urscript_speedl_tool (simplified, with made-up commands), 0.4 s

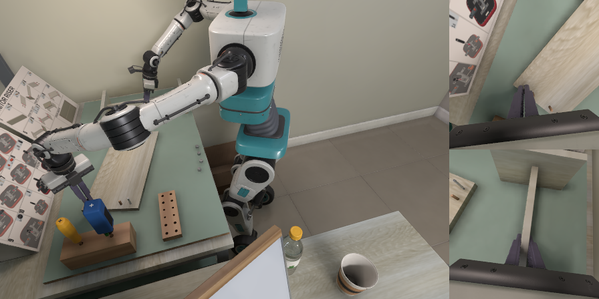R -442 735 1110, -33 94 -9, -27 0 96, 16. L -498 711 510, 0 100 0, 65 0 76, 5. Base. Camera 1534, -3 69 72, 100 4 0

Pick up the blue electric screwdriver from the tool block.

right: speedl(in_tool([0.000, 0.000, 0.000, 0.00, 0.00, 0.00]), a=5)
right: rq_move(255)
left: speedl(in_tool([0.000, 0.000, 0.000, 0.00, 0.00, 0.00]), a=5)
left: rq_move(208)
set_base([0.000, 0.000, 0.000])
